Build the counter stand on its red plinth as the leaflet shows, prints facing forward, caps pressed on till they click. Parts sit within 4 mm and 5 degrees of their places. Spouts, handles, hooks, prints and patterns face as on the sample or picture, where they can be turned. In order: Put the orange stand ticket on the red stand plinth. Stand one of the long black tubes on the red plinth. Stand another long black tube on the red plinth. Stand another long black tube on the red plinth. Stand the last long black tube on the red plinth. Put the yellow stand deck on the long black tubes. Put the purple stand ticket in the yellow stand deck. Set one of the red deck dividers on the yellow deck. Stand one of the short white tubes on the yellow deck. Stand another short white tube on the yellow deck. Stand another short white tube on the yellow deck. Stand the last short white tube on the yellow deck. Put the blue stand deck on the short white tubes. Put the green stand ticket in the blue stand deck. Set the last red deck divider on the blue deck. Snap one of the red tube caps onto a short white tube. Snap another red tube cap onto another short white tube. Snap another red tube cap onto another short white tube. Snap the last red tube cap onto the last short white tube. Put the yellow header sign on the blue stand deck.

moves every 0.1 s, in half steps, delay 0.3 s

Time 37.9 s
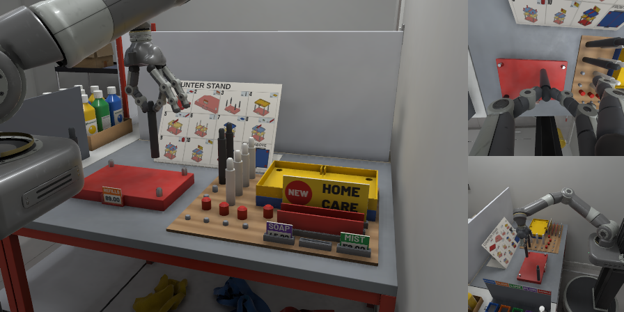C519 R431559546507600497594492468012t500481675i530596676m500516678r470595676e469480459

R410498537e439512551
R411506538e437516549
R419514534e441520544
R444524522
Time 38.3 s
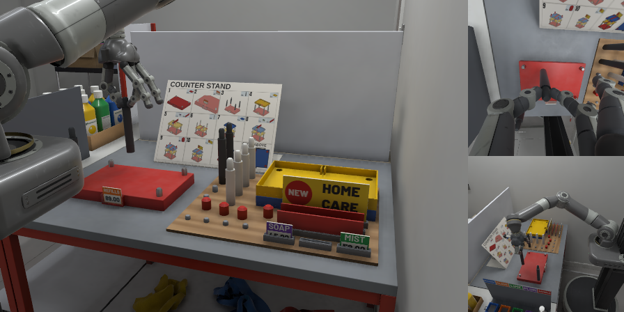C519 R411558554507600497594493468012t500481675i530596676m500516678r470595676e456482471

R473530510
R492518504
R500506500
hold
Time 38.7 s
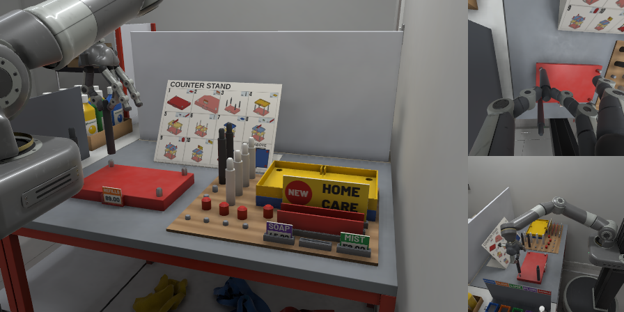C519 R398563560507600497594492468012t500481675i530596676m500516678r470595676e446486478

hold
hold
R500514500
R500528500499502502500
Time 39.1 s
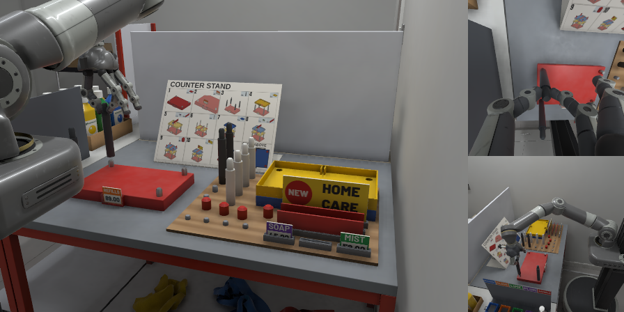C519 R398563560507600498594493468012t500481675i530596676m500516678r470595676e447486478

R501536498
R501534498500500500500
R501534498
R500538500e501524509
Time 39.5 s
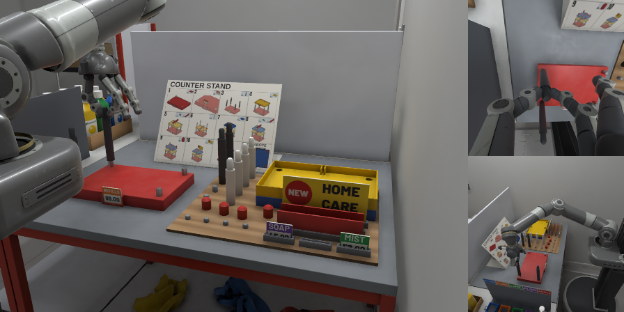C519 R398568560506600498594493467012t500481675i530596676m500516678r470595676e447488479

R501538503e504526506
R502534501e503520505
R503536499e503520505
hold
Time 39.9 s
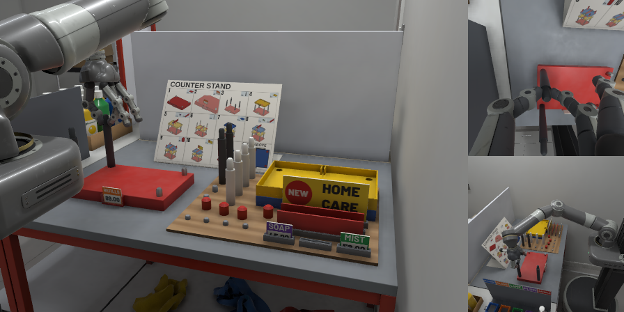C519 R398573560506600498594494467011t500482675i530596676m500516677r470595676e448492480

hold
hold
R504518499t500506498m500489497
R504504499t500500501m500499500
R504502499t500499500m500501500
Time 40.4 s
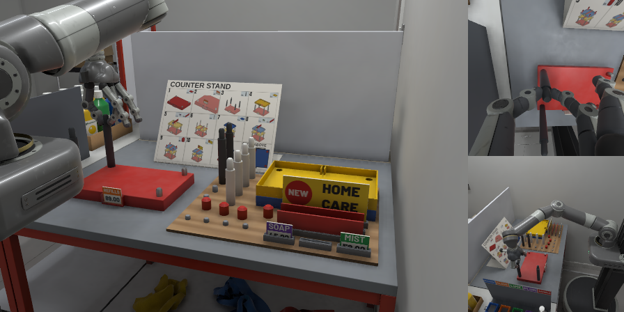C519 R398573560507600499594493467011t500482674i530596676m500517676r470595676e447492480

R503504499t500498500m500502500
Rt500497500m500502500
hold
Rt500498500m500501499
